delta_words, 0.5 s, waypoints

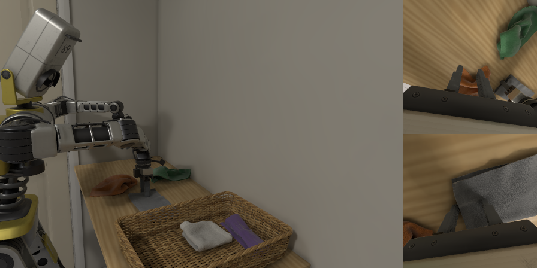R -233 516 1122, 6 99 -10, 49 -12 -86, 50. L -384 370 1356, 20 98 -2, 82 -18 -55, 30. Base. Camera 532, 1 21 98, 100 -4 0

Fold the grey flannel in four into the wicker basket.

R right 5 down 2 near 8 tipnear 3 tipright 2 close 24 L right 0
